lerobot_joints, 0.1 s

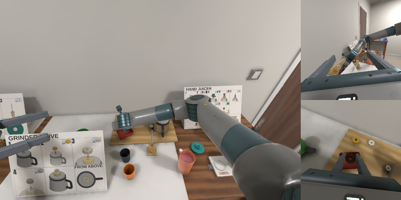R joints 72 22 -98 92 -147 68 86, 747 -69 75, 61 0 -79, 0 -100 0, 40. L joints 26 23 17 117 -77 90 -29, 541 199 401, 24 -97 -9, -97 -25 7, 128. Torso joints 866. Base. Camera 139 -29 726, 75 -28 -59, -35 -94 0
{"right_j1.pos": 72.5, "right_j2.pos": 22.1, "right_j3.pos": -98.5, "right_j4.pos": 91.6, "right_j5.pos": -146.5, "right_j6.pos": 68.2, "right_j7.pos": 85.5, "right_grip.pos": 31, "left_j1.pos": 25.6, "left_j2.pos": 22.7, "left_j3.pos": 16.6, "left_j4.pos": 117.5, "left_j5.pos": -76.9, "left_j6.pos": 90.1, "left_j7.pos": -28.7, "left_grip.pos": 100, "t1.pos": 865.7, "forward.pos": 0.0, "left.pos": 0.0, "turn_left.pos": 0.0}

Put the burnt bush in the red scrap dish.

{"right_j1.pos": 71.2, "right_j2.pos": 21.9, "right_j3.pos": -98.8, "right_j4.pos": 91.0, "right_j5.pos": -148.0, "right_j6.pos": 67.6, "right_j7.pos": 86.1, "right_grip.pos": 0, "left_j1.pos": 25.6, "left_j2.pos": 22.7, "left_j3.pos": 16.6, "left_j4.pos": 117.5, "left_j5.pos": -76.9, "left_j6.pos": 90.1, "left_j7.pos": -28.7, "left_grip.pos": 100, "t1.pos": 865.7, "forward.pos": 0.1, "left.pos": 0.2, "turn_left.pos": 0.0}
